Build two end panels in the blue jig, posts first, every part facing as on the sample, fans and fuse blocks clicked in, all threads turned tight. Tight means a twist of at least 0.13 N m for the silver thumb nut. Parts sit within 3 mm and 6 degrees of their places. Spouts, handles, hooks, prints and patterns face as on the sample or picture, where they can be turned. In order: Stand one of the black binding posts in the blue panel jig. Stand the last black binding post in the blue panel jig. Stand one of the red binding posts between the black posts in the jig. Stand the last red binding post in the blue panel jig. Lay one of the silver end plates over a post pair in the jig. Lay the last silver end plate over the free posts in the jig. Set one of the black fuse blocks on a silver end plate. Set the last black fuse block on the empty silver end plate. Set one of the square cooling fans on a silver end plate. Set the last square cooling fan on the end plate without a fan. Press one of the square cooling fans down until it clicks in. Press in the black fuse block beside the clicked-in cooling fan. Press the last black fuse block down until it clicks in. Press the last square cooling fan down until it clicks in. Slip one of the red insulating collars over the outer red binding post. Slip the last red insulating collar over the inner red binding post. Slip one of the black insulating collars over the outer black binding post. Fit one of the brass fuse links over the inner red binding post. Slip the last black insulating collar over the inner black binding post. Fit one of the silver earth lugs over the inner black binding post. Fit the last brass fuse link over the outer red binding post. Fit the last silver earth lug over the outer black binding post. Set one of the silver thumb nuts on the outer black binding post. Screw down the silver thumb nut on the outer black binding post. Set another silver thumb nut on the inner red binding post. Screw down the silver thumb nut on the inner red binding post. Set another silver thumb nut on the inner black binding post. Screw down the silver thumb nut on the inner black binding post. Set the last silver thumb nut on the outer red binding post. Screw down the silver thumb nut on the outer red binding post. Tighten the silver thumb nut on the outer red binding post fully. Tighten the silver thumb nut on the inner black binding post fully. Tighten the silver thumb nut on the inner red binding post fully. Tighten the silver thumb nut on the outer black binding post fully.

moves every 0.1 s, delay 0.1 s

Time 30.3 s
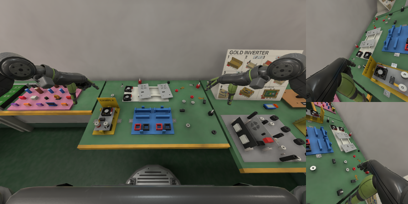C549 R578587337500600500443500582096t515488623i521606624m504606625r487607622l472604602e630555255 L419587337500600500442500418072t515512623i515395624m506456575r490460566l479461560e366554256 E500550

Ri495500500m501445465r502437471l505448499
Rm502457453r502446450l507437471
Ri498500500m502481463r502472451l505457452
Rr501495472l502486460
Rl500500484
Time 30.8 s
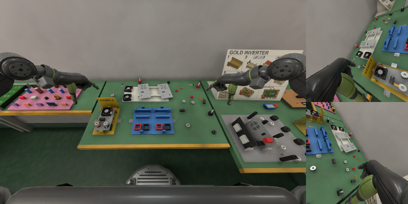C549 R578587337500600500443500582072t515488623i516604624m506545580r490540577l479538579e630555255 L419587337500600500442500418072t515512623i515395624m506456575r490460566l479461560e366554256 E500550

Rr500501497l501500498
Rr500500498l501500498
Rl501500498
hold
Rl500500499
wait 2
R501504498500493500500t500507502i500494502l500501499
R503510497500485500500t500512501i500489501
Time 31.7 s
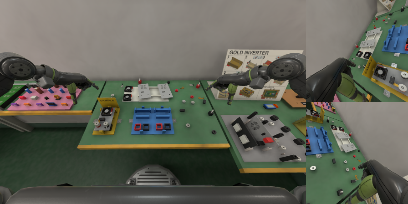C549 R578587337500600500442500581072t515488623i516605624m506543574r490540566l479538560e630555255 L419587337500600500442500418072t515512623i515395624m506456575r490460566l479461560e366554256 E500550

R505517496500477500500t500511501i500488501
R505521495500471500500t500511500i500489500
R506524495501467500500t500510500i500488500
R506525495501466500500t500512500i500487500
R505524495500468500500t500511500i500488500
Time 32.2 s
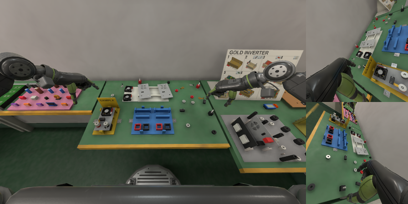C549 R581597335500600500413500550047t515504625i516589626m506543574r490540566l478539560e629558257 L419587337500600500442500418072t515512623i515395624m506456575r490460566l479461560e366554256 E500550

R505521496500472500500t500511500i500489500
R503517497500480500500t500510500i500495500
R502513497500489500500i500495500
R501507498500495500500t500508499i500489498m500500499r500500499l500500499
Rt500502500i499498500m500501500r500500501l501500500
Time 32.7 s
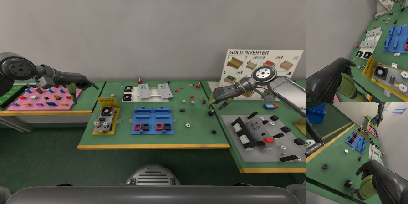C549 R583608333500600500400500509024t515519625i516574626m506543574r490540566l478539560e627563263 L419587337500600500442500418072t515512623i515395624m506456575r490460566l479461560e366554255 E500550

Rt501513497i501487497m500500499r500500499l501500499
Rt500499500i500504501m500500501r500500501l500500501
hold
Rt499493501
Ri499503500
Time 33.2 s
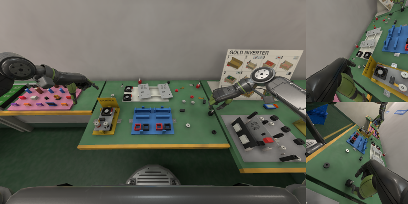C549 R583608333500600500400500507018t515524624i516570625m506543574r490540566l478539560e626564264 L419587337500600500442500418072t515512623i515395624m506456575r490460566l479461560e366554256 E500550

hold
hold
hold
R500506499501500499500
R500514499501499499500
R500518499
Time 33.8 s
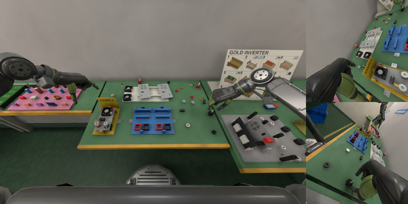C549 R583611333501600501400501507021t515521624i515572625m506543575r490540566l478539560e626564264 L419587337500600500442500418072t515512623i515395624m506456575r490460566l479461560e366554256 E500550

R500517499
R500513499
R500509499
R501504499
hold
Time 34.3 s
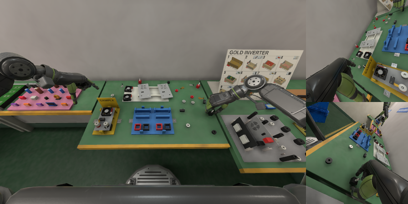C549 R583618333501600501400501507021t515521624i515572625m506543575r490540566l478539560e626566264 L419587337500600500442500418072t515512623i515395624m506456575r490460566l479461560e366554256 E500550

R500499500
hold
hold
R500499499
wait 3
Rt500505500i500495500
hold
Rt500505500
Rt500504500i500495500
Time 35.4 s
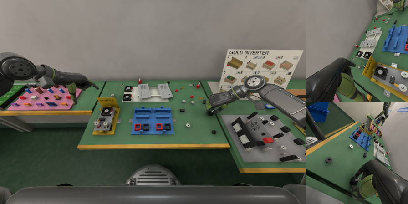C549 R583618333501600501400501507015t515526624i515568625m506543575r490540566l478539560e626567264 L419587337500600500442500418072t515512623i515395624m506456575r490460566l479461560e366554256 E500550

Rt500503500i500495500
Rt500503500i500495500
Rt500503500i500495500
Rt500504500i501495500
Rt500501500i501497500
